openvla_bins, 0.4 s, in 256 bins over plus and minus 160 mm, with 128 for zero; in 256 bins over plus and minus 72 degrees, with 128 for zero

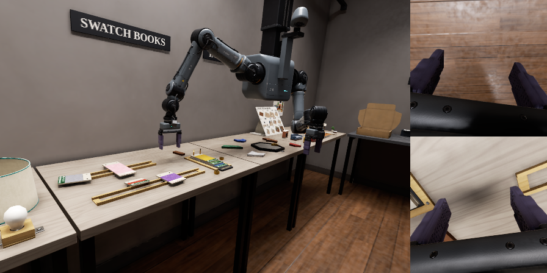R -183 49 1146, -5 98 20, -84 7 -53, 86. L 577 80 1194, -6 98 20, 83 -6 55, 94. Base. Camera 382, 6 -98 -20

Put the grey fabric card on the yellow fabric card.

83 134 97 132 50 111 233 128 128 128 128 128 128 255 128 128 128
